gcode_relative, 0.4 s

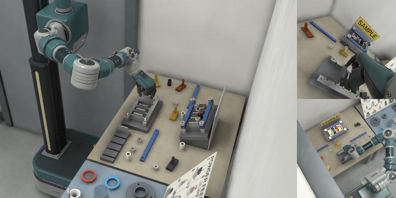R 482 -38 96, 1 -1 -100, 100 0 1, 25, tips 15 19 124, 15 72 125, 7 45 63, -10 42 56, -22 42 51. Base. Camera 909 -1338 1170, -24 74 -63, 94 34 5

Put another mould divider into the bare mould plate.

G91 G1 X0.0 Y-0.1 Z-8.8 A0.0 B0.0 C0.0 S9.7
